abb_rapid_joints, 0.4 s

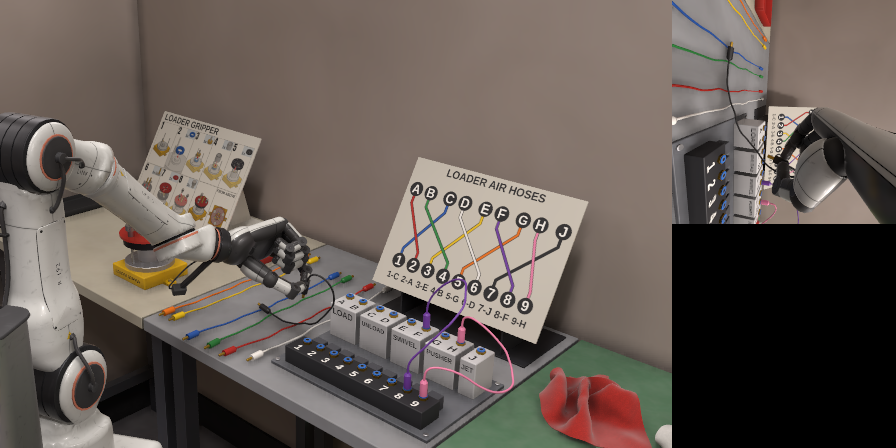R joints 11 -7 140 -125 45 59, 523 -271 167, 4 -85 -53, 99 -5 14, 0, tips 24 52 155, 26 79 157, 9 64 89, -14 61 80, -31 60 72. Torso joints 467. Base. Camera -938 -658 890, 91 21 -36, 23 -97 2
MoveAbsJ [10.6,-7.4,139.5,-125.2,45.3,59.4], vmax, fine, tool0;
g_MoveTo 0.0;
Set_thumb [24.5,52.4,154.6];
Set_index [25.9,78.7,156.9];
Set_middle [9.3,63.7,88.6];
Set_ring [-14.1,60.7,79.6];
Set_little [-31.3,59.7,72.3];
Set_torso [466.6];
Set_base [0.0,0.0,0.0];

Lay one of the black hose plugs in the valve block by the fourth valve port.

MoveAbsJ [14.4,7.2,134.9,-127.0,62.3,53.1], vmax, fine, tool0;
Set_thumb [28.3,77.4,139.6];
Set_index [31.9,53.8,139.9];
Set_middle [9.3,63.2,88.9];
Set_ring [-14.3,60.6,78.7];
Set_little [-30.4,59.0,71.7];
